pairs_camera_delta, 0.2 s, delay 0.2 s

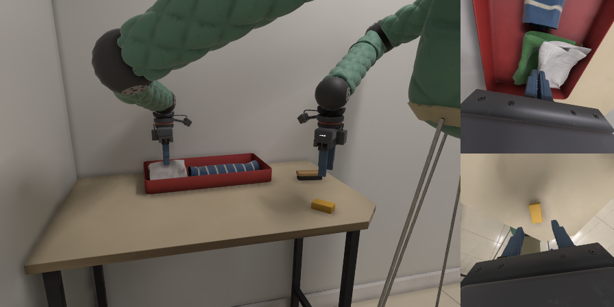R 269 42 906, 0 96 28, 54 -24 81, 56. L -225 27 1138, 2 98 18, 25 17 -95, 3. Base. Camera 417, 0 -96 -28

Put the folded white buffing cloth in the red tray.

R: position x=+0 y=+0 z=+0 | L: position x=-1 y=+7 z=+12 rotation rx=+0.7 ry=-0.1 rz=+0.1 grip=-3 | base forward=+0 left=+0 turn_left=+0.0
